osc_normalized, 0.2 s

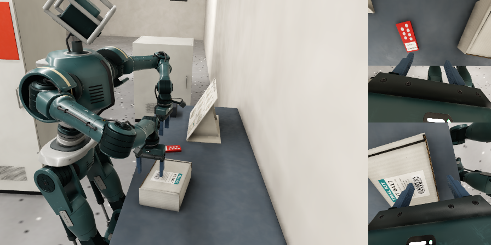R 325 -34 94, 0 -1 -100, -100 -3 0, 80. L 294 234 160, -1 0 -100, -1 -100 0, 76. Base. Camera 679 -975 753, -21 89 -40, 97 25 4

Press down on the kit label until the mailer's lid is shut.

[0.000, 0.000, 0.008, 0.000, 0.000, 0.000, -0.46, 0.000, 0.000, 0.000, 0.000, 0.000, 0.000, -0.38, 0.000, 0.000, 0.000]
